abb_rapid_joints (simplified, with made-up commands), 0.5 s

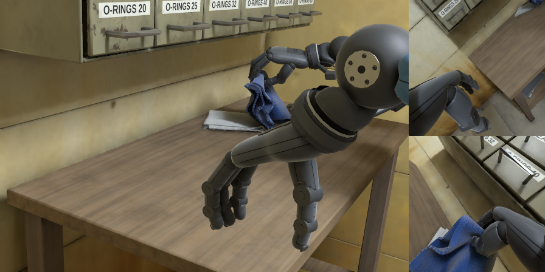R joints 122 140 -113 124 40 -26 18, 327 -659 954, 45 -40 -80, 81 -20 56, 5, tips 19 42 120, 25 64 125, 6 62 125, -13 56 121. L joints 92 36 -81 92 84 -59 3, 590 96 959, 0 0 -100, -60 80 0, 70, tips 17 -3 123, 27 -90 125, 6 -90 125, -16 -90 121. Torso joints 304. Camera 791 574 1222, -24 -92 -31, -97 24 5
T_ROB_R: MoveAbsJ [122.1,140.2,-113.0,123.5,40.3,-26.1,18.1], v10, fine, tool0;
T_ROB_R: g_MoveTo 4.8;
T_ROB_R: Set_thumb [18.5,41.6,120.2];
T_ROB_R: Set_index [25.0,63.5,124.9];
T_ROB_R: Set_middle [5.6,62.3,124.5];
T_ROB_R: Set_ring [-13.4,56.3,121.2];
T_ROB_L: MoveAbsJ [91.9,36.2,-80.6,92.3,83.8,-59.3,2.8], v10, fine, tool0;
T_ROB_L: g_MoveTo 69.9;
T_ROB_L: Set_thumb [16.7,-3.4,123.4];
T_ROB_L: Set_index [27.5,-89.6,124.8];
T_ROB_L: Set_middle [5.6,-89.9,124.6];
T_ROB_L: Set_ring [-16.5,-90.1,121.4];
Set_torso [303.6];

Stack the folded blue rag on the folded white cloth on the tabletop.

T_ROB_R: MoveAbsJ [122.0,127.8,-115.0,112.6,50.5,-31.2,20.3], v150, fine, tool0;
T_ROB_R: g_MoveTo 0.0;
T_ROB_R: Set_thumb [20.4,59.4,112.1];
T_ROB_R: Set_index [24.0,46.4,118.6];
T_ROB_R: Set_middle [5.6,54.0,120.8];
T_ROB_R: Set_ring [-13.5,56.8,121.1];
T_ROB_L: MoveAbsJ [91.8,36.2,-80.7,92.3,83.7,-59.3,2.8], v10, fine, tool0;
T_ROB_L: Set_thumb [16.8,-3.5,123.4];
T_ROB_L: Set_index [27.2,-89.9,124.7];
T_ROB_L: Set_middle [5.6,-90.1,124.6];
T_ROB_L: Set_ring [-16.5,-90.3,121.4];
